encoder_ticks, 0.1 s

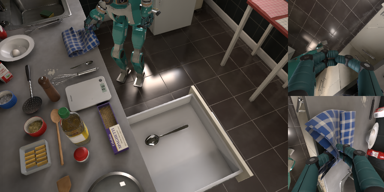R joints 139 30 -111 113 94 -86 154, 430 -80 985, 41 -50 -77, 48 -60 64, 0, tips 0 -7 145, 12 7 147, -12 7 147. L joints 87 91 -50 129 -71 96 49, 352 277 1037, 0 1 -100, 97 -23 0, 0, tips 0 6 128, 12 -3 130, -12 -3 130. Torso joints 452. Base. Camera 1309 571 1832, -51 -17 -84, -31 95 0
3627,2384,785,3339,3120,1074,3801,0,0,-7,145,12,7,147,-12,7,147,3044,3088,1481,3520,1244,3146,2602,0,0,6,128,12,-3,130,-12,-3,130,452,0,0,2048

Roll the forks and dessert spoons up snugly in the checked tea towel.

3612,2500,805,3335,3148,1119,3686,0,0,18,130,12,-15,136,-12,-14,137,3040,3085,1478,3519,1240,3145,2602,0,0,6,129,12,-2,130,-12,-2,130,453,0,0,2048
